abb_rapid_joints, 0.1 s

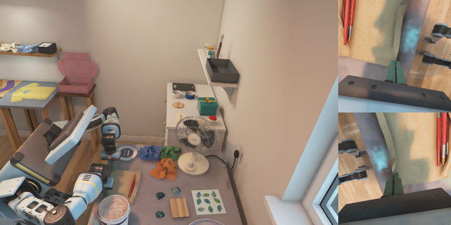R joints 151 34 -97 119 -76 77 -7, 467 -82 25, 6 14 -99, 100 0 6, 2. L joints 145 38 -87 121 -78 85 -7, 462 105 35, 7 -14 -99, -100 1 -7, 2. Torso joints 165. Base. Camera 786 -988 1129, 0 86 -52, 100 3 6
T_ROB_R: MoveAbsJ [151.5,33.9,-97.0,118.8,-76.0,77.4,-6.8], vmax, fine, tool0;
T_ROB_R: g_MoveTo 2.0;
T_ROB_L: MoveAbsJ [144.6,38.4,-87.3,121.2,-78.5,85.5,-7.1], vmax, fine, tool0;
T_ROB_L: g_MoveTo 1.8;
Set_torso [164.7];
Set_base [0.0,0.0,0.0];

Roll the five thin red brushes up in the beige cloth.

T_ROB_R: MoveAbsJ [152.1,34.2,-96.9,120.8,-77.0,77.2,-5.0], vmax, fine, tool0;
T_ROB_R: g_MoveTo 3.4;
T_ROB_L: MoveAbsJ [144.9,38.8,-87.2,123.6,-79.4,85.1,-5.2], vmax, fine, tool0;
T_ROB_L: g_MoveTo 3.3;
Set_base [-0.1,0.0,0.0];
